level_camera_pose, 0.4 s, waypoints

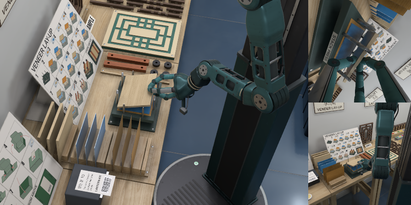R 90 1372 1270, -92 35 17, -35 -94 5, 2, tips 0 -16 152, 5 3 151, -5 3 151. Base. Camera 1487, 5 75 66, 100 -7 0
R522843567408535517465406505002t500500500i500500500m500500500 B500500500

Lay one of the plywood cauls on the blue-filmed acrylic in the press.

R522846567408534517466406505006t500513493i485491489m515491489
